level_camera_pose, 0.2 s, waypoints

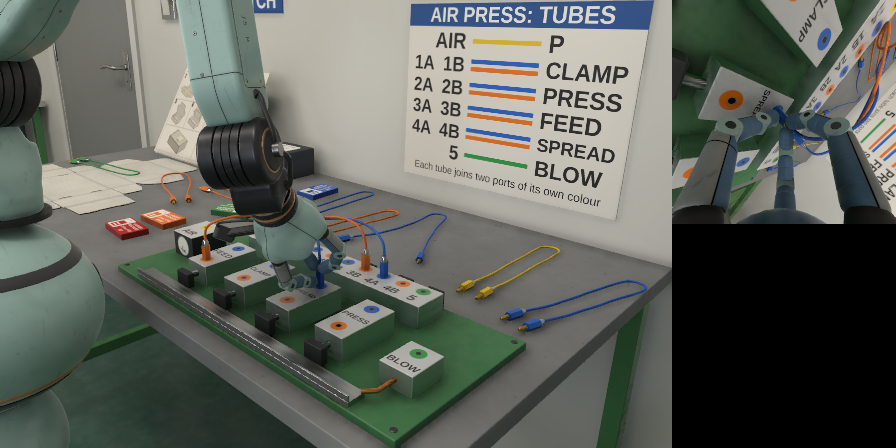R -28 342 757, 30 79 53, 52 -60 60, 9, tips 0 -15 147, 9 6 142, -8 8 141. Base. Camera 406, 0 34 94, 100 0 0
R493585439530579553552440560009t500500500i500500500m500500500 B500500500

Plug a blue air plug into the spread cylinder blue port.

R493586440529580553553441561006t500496500i510505506m489503507
